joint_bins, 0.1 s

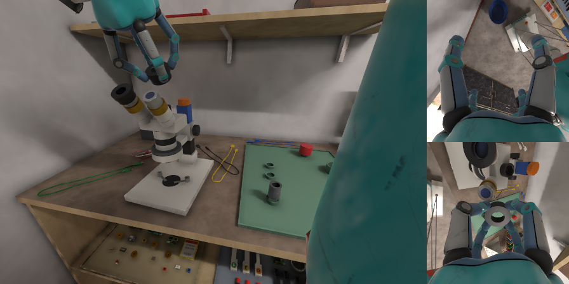R joints 112 57 -95 120 -86 101 13, 405 -261 348, 20 -52 -83, -44 -80 40, 38, tips 0 -25 123, 25 0 123, 0 26 122, -26 0 123. L joints 99 76 -57 103 -60 116 -16, 374 303 486, -5 1 -100, 28 -96 -2, 126, tips 0 73 123, 73 0 123, 0 -73 123, -73 0 123. Torso joints 535. Base. Head -53 24. Camera 133 -73 343, 55 -73 -41, -80 -61 0

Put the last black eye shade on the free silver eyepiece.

127 121 126 123 126 127 131 47 128 128 128 128 128 128 128 128 128 128 128 128 128 128 128 128 128 128 128 255 128 128 128 128 128 128 128 128 128 128 128 128 128 128 128 128 128 128
